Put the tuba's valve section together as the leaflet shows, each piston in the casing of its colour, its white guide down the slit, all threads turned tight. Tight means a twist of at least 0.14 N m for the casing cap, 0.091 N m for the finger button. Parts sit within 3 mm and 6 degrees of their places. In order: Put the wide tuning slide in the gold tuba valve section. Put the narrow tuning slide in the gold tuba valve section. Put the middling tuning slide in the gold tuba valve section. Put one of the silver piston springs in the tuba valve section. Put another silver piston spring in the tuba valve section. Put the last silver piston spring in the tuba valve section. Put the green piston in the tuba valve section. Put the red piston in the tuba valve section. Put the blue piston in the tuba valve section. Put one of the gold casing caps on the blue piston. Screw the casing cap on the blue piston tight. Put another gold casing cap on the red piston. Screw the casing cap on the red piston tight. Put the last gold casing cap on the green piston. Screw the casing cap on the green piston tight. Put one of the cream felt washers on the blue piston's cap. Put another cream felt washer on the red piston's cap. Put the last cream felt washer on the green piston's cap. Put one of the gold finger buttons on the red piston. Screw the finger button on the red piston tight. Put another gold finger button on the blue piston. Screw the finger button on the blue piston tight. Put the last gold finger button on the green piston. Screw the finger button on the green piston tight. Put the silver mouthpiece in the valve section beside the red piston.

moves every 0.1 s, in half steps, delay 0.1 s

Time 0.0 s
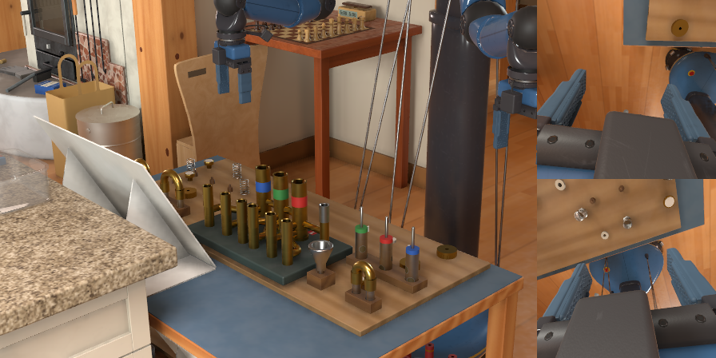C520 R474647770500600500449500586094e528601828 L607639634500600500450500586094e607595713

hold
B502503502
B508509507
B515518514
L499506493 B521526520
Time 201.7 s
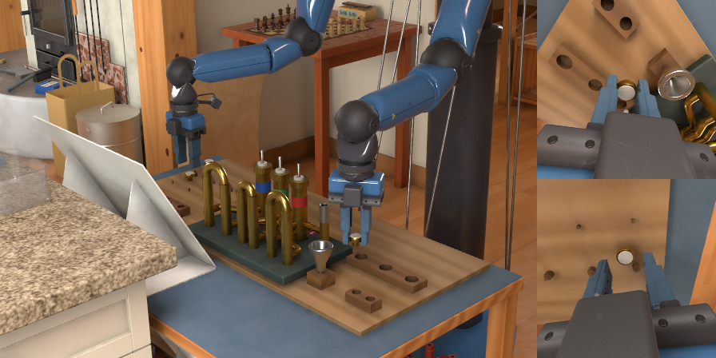C520 R443688769500600500430500571040e517617797 L531673627500600500402500518024e583608688

L473422549503394501500
L466432558502396499500
L463444563502398499500
L461454571500398500500
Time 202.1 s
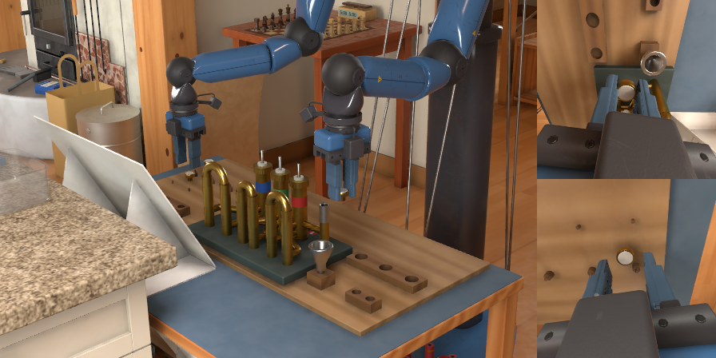C520 R443688769500600500430500571040e517617797 L525655638500600500419500442024e581610693

L456462579500400500500
L451476585503402501500
L447486590503406501500
L456498579500426500500
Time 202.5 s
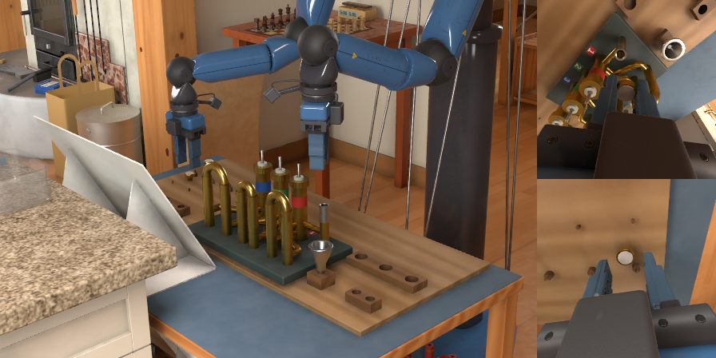C520 R443688769500600500430500571040e517617797 L515647655500600500482500402024e578611699

L466508558500450500500
L480510532501472502500
L495504511501488502500
L501500502
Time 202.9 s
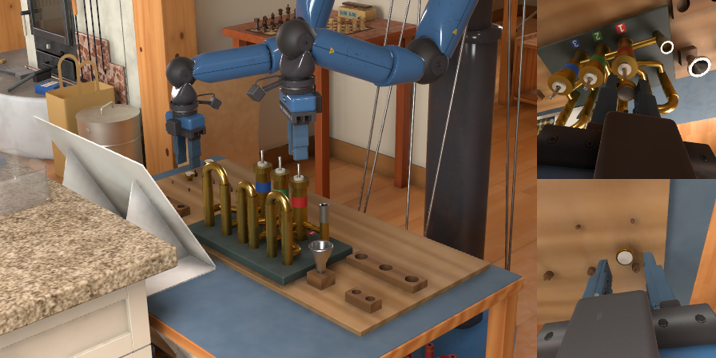C520 R443688769500600500430500571040e517617797 L507648668500600500523500403024e575611704

hold
hold
L500502500
L501506502
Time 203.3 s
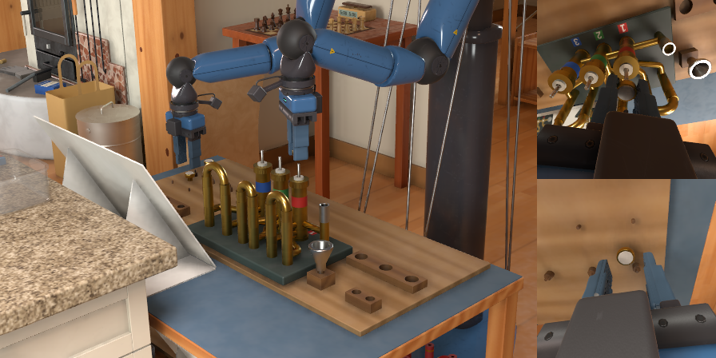C520 R443688769500600500430500571040e517617797 L507648668500600500525500403024e575611704

L503510501
L503512501
L500512500
L500510500
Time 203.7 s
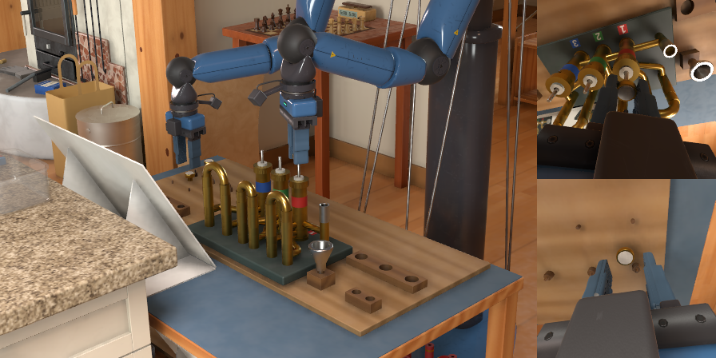C520 R443688769500600500430500571040e517617797 L507651668500600500524500403024e576611704

L500510500
L501510502
L501508502
L500508500
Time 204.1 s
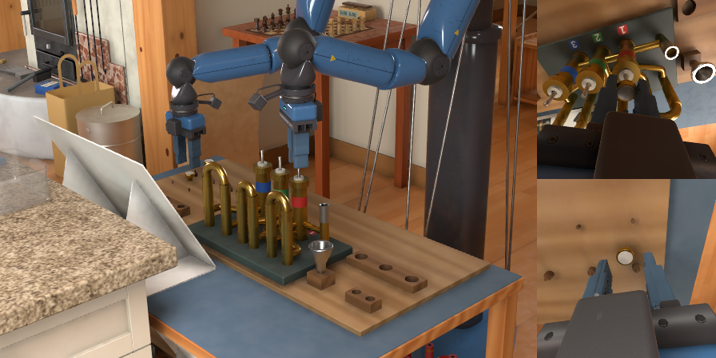C520 R443688769500600500430500571040e517617797 L507652668500600500524500403024e576611705

L500500500
hold
hold
hold
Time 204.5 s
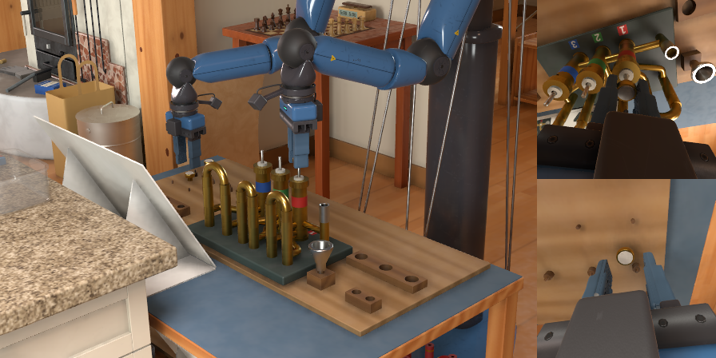C520 R443688769500600500430500571040e517617797 L507652668500600500524500403024e576612705

hold
hold
L500500500500546500500
L500500500500592500500
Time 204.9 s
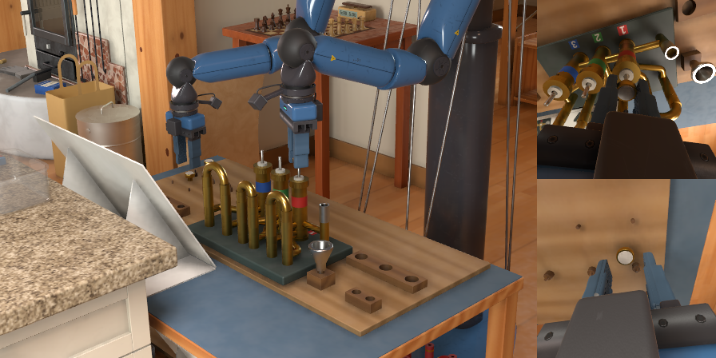C520 R443688769500600500430500571040e517617797 L507652668500600500519500402024e576612705

L500500500500606500500
L500500500500608500500
L500500500500608500500
L500500500500608500500
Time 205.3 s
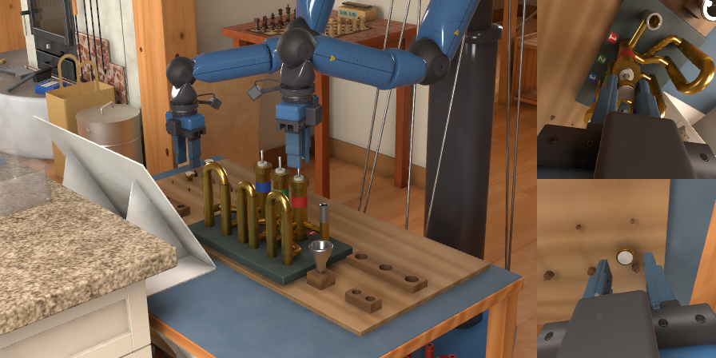C520 R443688769500600500430500571040e517617797 L507652669500600500442500418024e576612705

L500500500500608500500
L500500500500608500500
L502500499498608501500
L502500499498608501500
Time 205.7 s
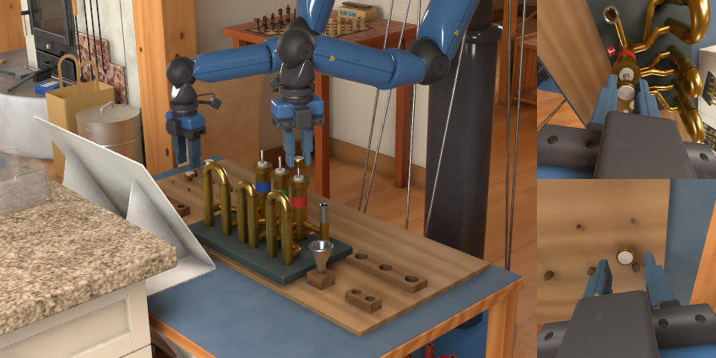C520 R443688769500600500430500571040e517617797 L507652669500600500401500488024e576611705

L500500500500608500500
L499500498500608500500
L499500498500608500500
L500500500498608501500
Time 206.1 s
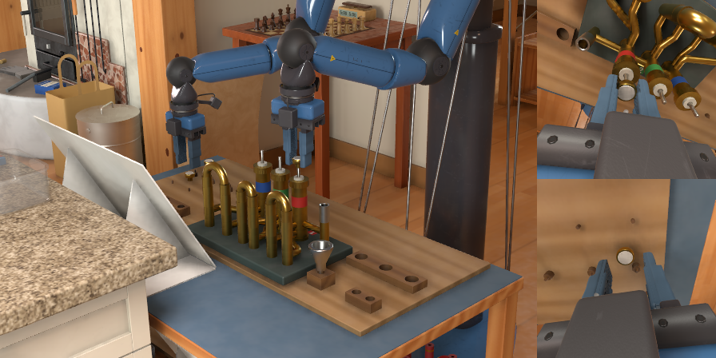C520 R443688769500600500430500571040e517617797 L507652669500600500424500565024e576611705

L500500500498608501500
L500500500500608500500
L499500498500608500500
L500500500498608501500
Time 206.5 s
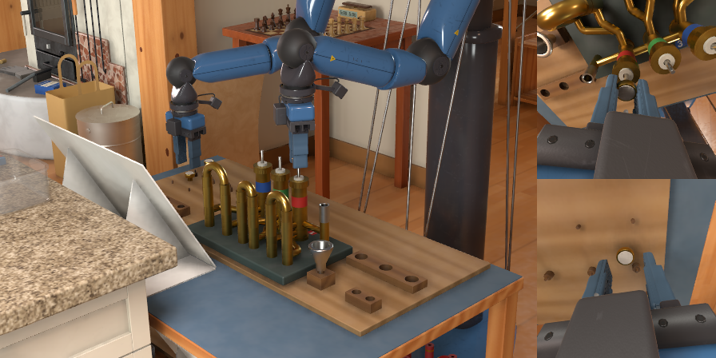C520 R443688769500600500430500571040e517617797 L507652669500600500496500600024e576611705

L500500500498608501500
L500500500500608500500
L499500498500608500500
L500500500498608501500
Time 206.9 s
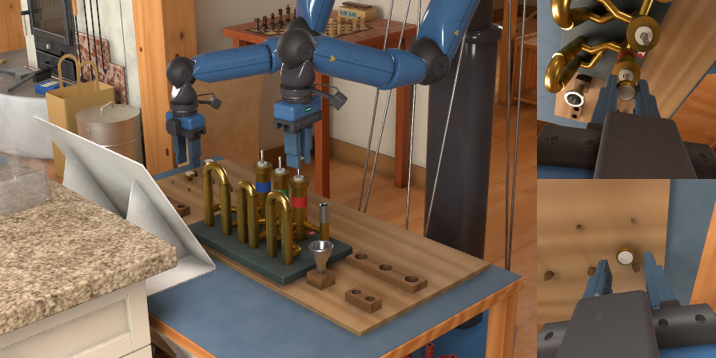C520 R443688769500600500430500571040e517617797 L507652668500600500571500570024e576611705

L500500500498608501500
L500500500500606500500
L500500500500606500500
L500500500498608501500
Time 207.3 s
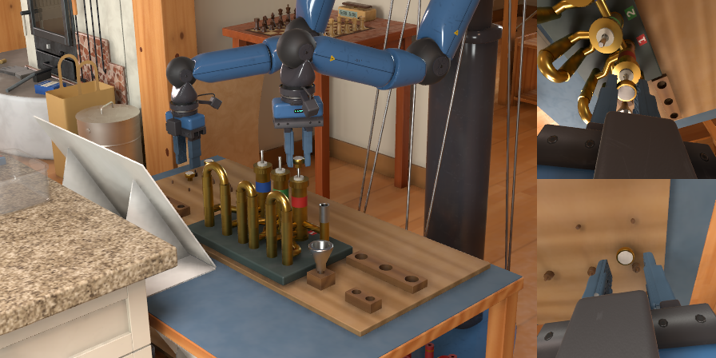C520 R443688769500600500430500571040e517617797 L507652668500600500600500495024e576611705

L500500500498608501500
L500500500500600500510
L500500500500564500507
hold
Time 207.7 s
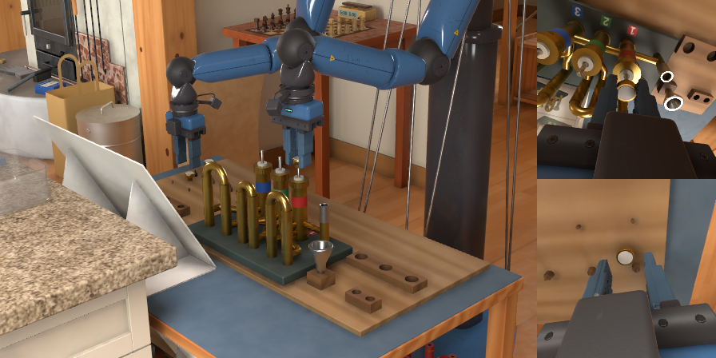C520 R443688769500600500430500571040e517617797 L507652668500600500569500428024e576611705

hold
hold
hold
hold
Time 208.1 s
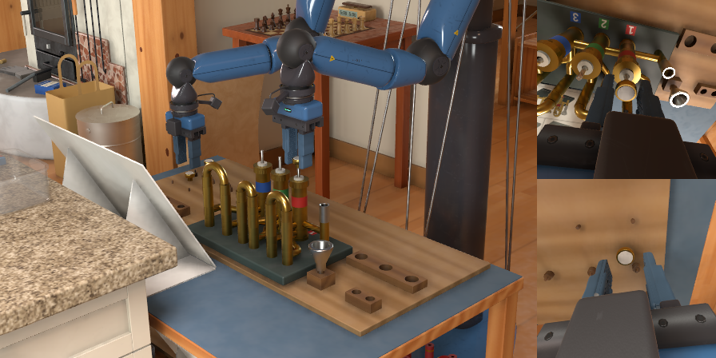C520 R443688769500600500430500571040e517617797 L507653668500600500566500425031e576611705

hold
L500500500500492500500
L500500500500454500500
L500500500500412500500
L502500499500394500500
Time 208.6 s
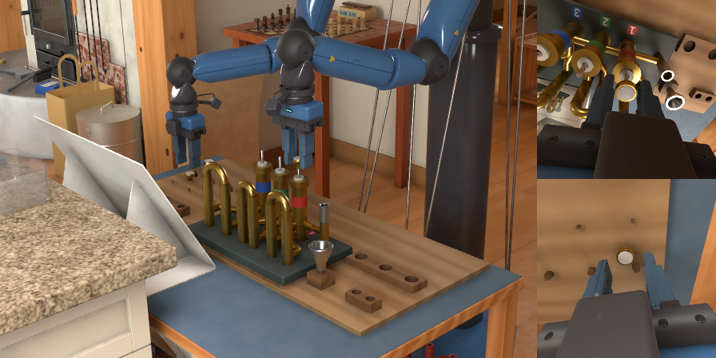C520 R443688769500600500430500571040e517617797 L507653668500600500577500436031e576612705

L502498499501392502500
L501498502501390502500
L501500502500390500500
L500500500502392499500
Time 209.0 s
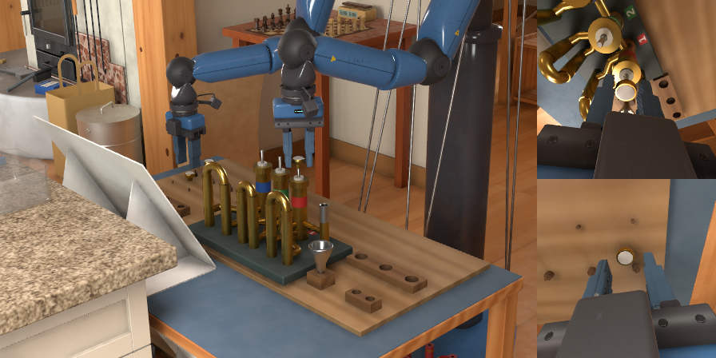C520 R443688769500600500430500571040e517617797 L507653668499600500599501514031e577612705

L500500500502390499500
L500498500500390500500
L500500500500392500500
L500500500500390500500
